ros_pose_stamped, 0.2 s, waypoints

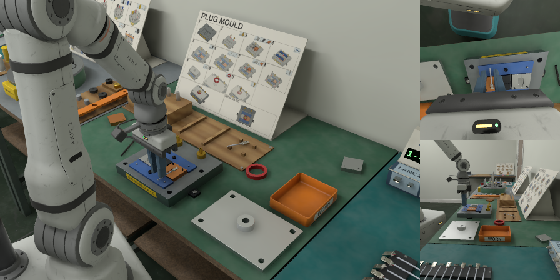R 308 174 67, 0 0 -100, -22 98 0, 16. Camera -23 -626 729, 43 71 -56, 84 -54 -4
pose: {position: {x: 0.3076, y: 0.1741, z: 0.0669}, orientation: {x: -0.109, y: 0.994, z: 0.001, w: 0.000}}
gripper: {position: 0.0158}

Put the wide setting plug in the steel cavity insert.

pose: {position: {x: 0.3582, y: 0.1824, z: 0.0838}, orientation: {x: -0.079, y: 0.997, z: -0.003, w: -0.004}}
